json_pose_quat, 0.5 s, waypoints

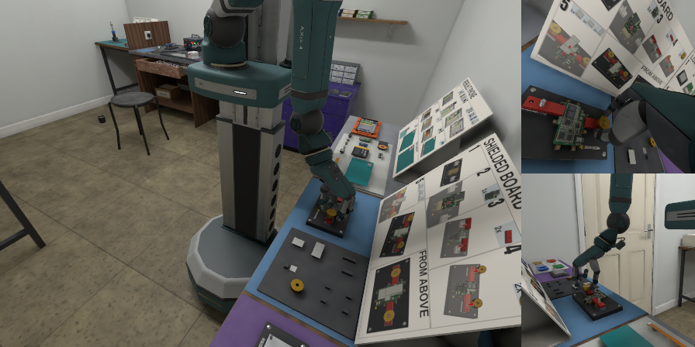R 249 430 47, 1 1 -100, 43 90 2, 17, tips 15 24 124, 16 68 125, 6 44 69. Base. Camera 742 462 483, -73 -35 -58, -46 89 4
{"arm": {"position": [0.249, 0.430, 0.047], "rotation": [0.004, 0.219, 0.976, 0.008], "gripper": 0.017, "thumb": [0.015, 0.024, 0.124], "index": [0.016, 0.068, 0.125], "middle": [0.006, 0.044, 0.069]}, "base": [0.000, 0.000, 0.000]}

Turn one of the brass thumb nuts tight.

{"arm": {"position": [0.250, 0.430, 0.047], "rotation": [0.006, 0.225, 0.974, 0.006], "gripper": 0.000, "thumb": [0.005, 0.040, 0.125], "index": [0.027, 0.053, 0.124]}}
